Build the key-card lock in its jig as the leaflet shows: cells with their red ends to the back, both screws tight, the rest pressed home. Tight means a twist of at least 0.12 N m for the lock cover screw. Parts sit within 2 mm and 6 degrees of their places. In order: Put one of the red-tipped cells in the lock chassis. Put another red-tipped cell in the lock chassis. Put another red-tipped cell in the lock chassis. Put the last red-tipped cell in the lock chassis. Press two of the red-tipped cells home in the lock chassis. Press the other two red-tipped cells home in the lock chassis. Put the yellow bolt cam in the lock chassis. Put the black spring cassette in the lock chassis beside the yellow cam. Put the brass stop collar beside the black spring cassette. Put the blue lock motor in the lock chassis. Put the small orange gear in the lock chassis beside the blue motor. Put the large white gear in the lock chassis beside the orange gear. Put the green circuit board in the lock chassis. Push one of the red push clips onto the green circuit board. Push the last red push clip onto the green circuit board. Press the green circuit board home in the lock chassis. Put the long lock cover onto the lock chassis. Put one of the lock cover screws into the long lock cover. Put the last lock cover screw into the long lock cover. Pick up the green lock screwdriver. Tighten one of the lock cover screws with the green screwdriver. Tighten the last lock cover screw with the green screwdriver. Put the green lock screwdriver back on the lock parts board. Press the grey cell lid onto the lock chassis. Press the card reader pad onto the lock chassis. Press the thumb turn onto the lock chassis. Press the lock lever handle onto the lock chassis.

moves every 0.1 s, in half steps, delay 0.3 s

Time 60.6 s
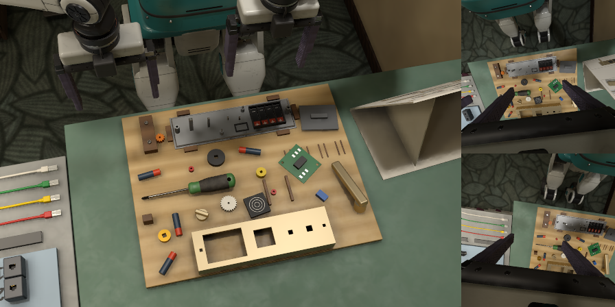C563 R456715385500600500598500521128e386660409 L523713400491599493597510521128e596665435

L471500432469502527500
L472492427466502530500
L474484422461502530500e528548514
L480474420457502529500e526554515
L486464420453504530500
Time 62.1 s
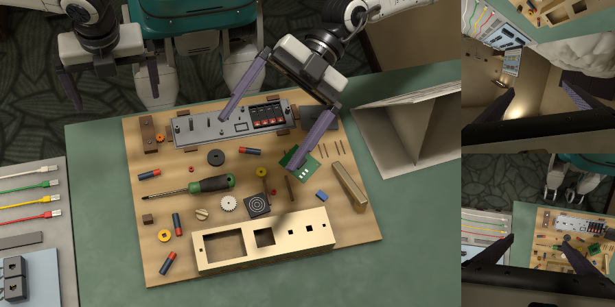C563 R456714385500600500598500521128e386660409 L519692350444520419582528450128e615693451

L469484540430530447500e506496513
L450484554426540442500
L436488567423548439500
L433498579422552437500
L441520583426554436500
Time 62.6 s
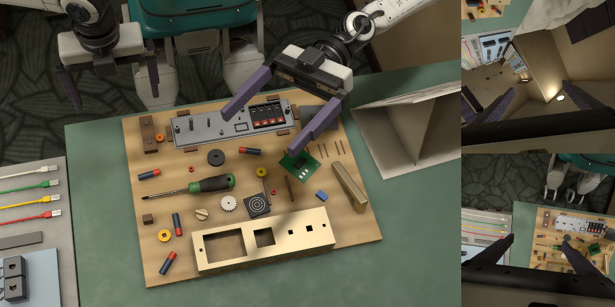C563 R456715385500600500598500521128e386660409 L515688356430498429564454438128e617692455

L461544578432554434500e491472486
L482566573438554434500e489474485
L506584563445552434500
L531592549450550432500
L552594538457548432500
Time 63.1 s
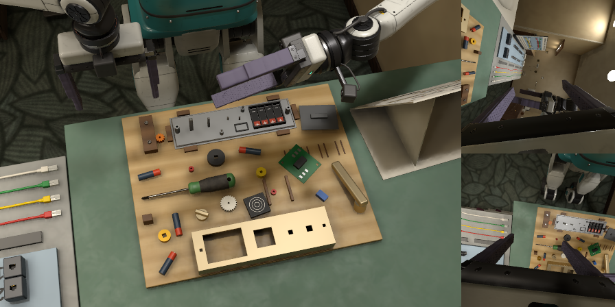C563 R456715385500600500598500521128e386660409 L500694377406515469492403477128e615684451

L574590526464544434500
L589582515471542436500
L599570507477538438500
L606556501483532440500
L609542498486528444500
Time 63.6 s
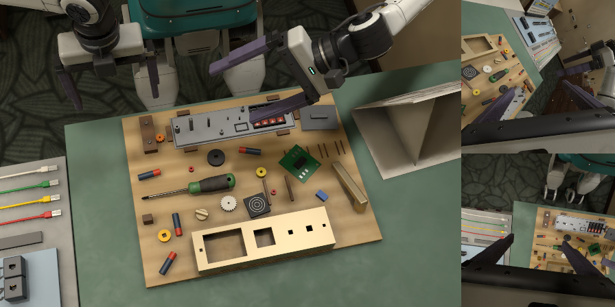C563 R456715385500600500598500521128e386660409 L514718388424564493438429533128e613675450

L608528496489524447500
L602516496494520451500
L595506494496516457500
L583498496498514463500
L571496498500510468500
